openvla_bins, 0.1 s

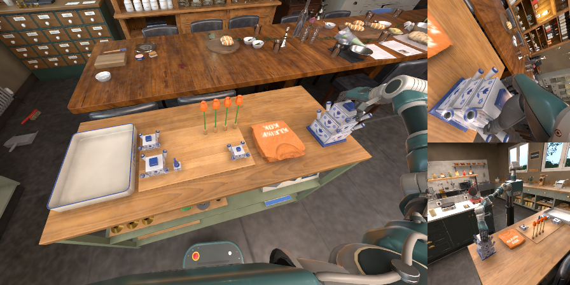R 588 -143 677, 33 46 83, -29 -78 55, 96, tips 15 -11 123, 21 108 123, 4 105 125, -13 105 122, -28 103 103. Base. Camera 642, 0 -59 -81

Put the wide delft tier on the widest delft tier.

128 127 127 128 128 128 255 128 128 128 128 128 127 128 128 128 128 128 128 128 128 128 128 128 128
